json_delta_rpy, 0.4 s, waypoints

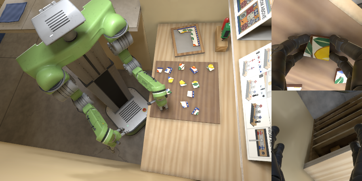R 392 -201 972, 0 0 -100, -19 98 0, 126, tips 18 -74 147, 18 74 147, -18 74 147, -18 -74 147. L 395 175 904, 0 0 -100, -94 34 0, 33, tips 19 29 147, 18 -20 147, -18 -34 147, -18 32 147. Base. Camera 690 -50 2050, -40 13 -91, 66 73 -18

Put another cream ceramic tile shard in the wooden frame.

{"right": {"position": {"x": 0.3, "y": 0.2, "z": 0.0}}, "left": {"position": {"x": 2.1, "y": 0.4, "z": 12.1}, "rotation": {"roll": 0.1, "pitch": 0.2, "yaw": 0.0}, "grip": 0.13, "thumb": {"thumb_x": 0.0, "thumb_y": -9.8, "thumb_z": -2.1}, "index": {"index_x": 0.0, "index_y": 14.2, "index_z": -5.1}, "middle": {"middle_x": 0.0, "middle_y": 15.1, "middle_z": -3.0}, "ring": {"ring_x": 0.0, "ring_y": -14.1, "ring_z": -3.0}}}
